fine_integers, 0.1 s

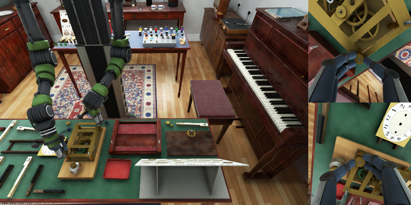R 582 -56 907, 0 0 -100, -90 -43 0, 17, tips 0 -18 146, 12 15 147, -12 17 147. L 391 69 907, 1 0 -100, -71 -70 0, 15, tips 0 17 145, 12 -15 146, -12 -14 146. Base. Camera 980 401 1655, -71 0 -71, 1 100 -1
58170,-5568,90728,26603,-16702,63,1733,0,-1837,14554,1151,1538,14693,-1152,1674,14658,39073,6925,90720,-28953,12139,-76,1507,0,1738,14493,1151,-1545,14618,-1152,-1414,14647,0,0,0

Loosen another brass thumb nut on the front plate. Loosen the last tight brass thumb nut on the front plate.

58098,-5545,90593,28890,-12336,51,116,0,-537,14154,1151,838,14393,-1151,1074,14458,39144,6933,90698,-31097,4230,-52,7,0,356,13900,1151,-444,14221,-1151,-355,14302,-3,7,-2
